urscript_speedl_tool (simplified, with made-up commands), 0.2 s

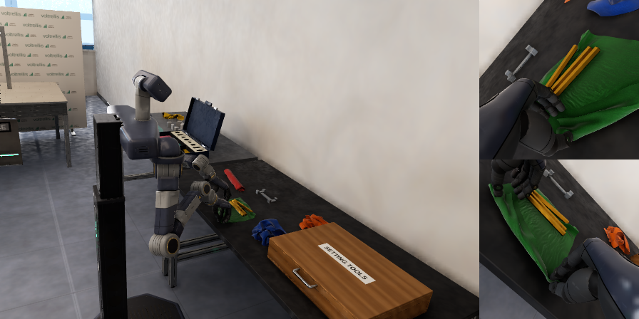R -16 915 1612, 9 99 5, 76 -10 64, 0, tips 14 38 125, 21 51 126, 4 49 126, -12 47 122, -28 49 109. L -27 922 1814, -1 100 0, -98 -1 -19, 34, tips 15 -23 125, 21 -71 126, 4 -71 125, -12 -72 122, -28 -74 109. Base. Camera 1799, 3 35 94, 100 -8 0

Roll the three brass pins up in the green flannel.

right: speedl(in_tool([0.000, 0.000, 0.000, 0.00, 0.00, 0.00]), a=5)
right: rq_move(254)
right: set_thumb([0.000, 0.000, 0.000])
right: set_index([0.000, 0.000, 0.000])
right: set_middle([0.000, 0.000, 0.000])
right: set_ring([0.000, 0.000, 0.000])
right: set_little([0.000, 0.000, 0.000])
left: speedl(in_tool([0.005, 0.003, 0.035, 0.00, 0.00, 0.00]), a=5)
left: rq_move(165)
left: set_thumb([0.000, 0.000, 0.000])
left: set_index([0.000, 0.000, 0.000])
left: set_middle([0.000, 0.000, 0.000])
left: set_ring([0.000, 0.000, 0.000])
left: set_little([0.000, 0.000, 0.000])
set_base([0.000, 0.000, 0.00])
